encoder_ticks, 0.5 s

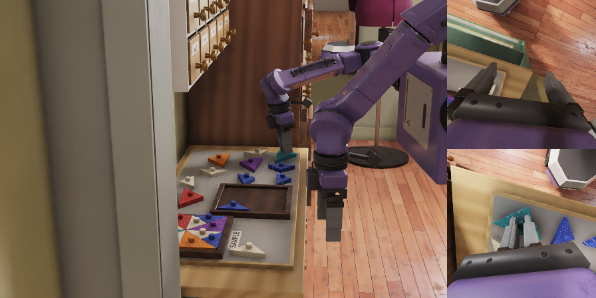R joints 111 86 60 112 -55 -109 44, 394 -426 49, -17 -4 -99, -28 96 0, 15. L joints 168 17 -6 129 -13 -46 21, 390 309 124, 0 0 -100, 0 100 0, 94. Torso joints 710. Base. Camera 612 1492 666, -1 -95 -31, -100 2 -2
3306,3026,2726,3321,1419,803,2553,15,3958,2245,1976,3511,1904,1526,2290,94,710,0,0,2048

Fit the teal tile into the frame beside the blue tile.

3296,2887,2792,3333,1473,756,2436,14,3959,2245,1976,3510,1905,1523,2290,94,709,0,0,2048
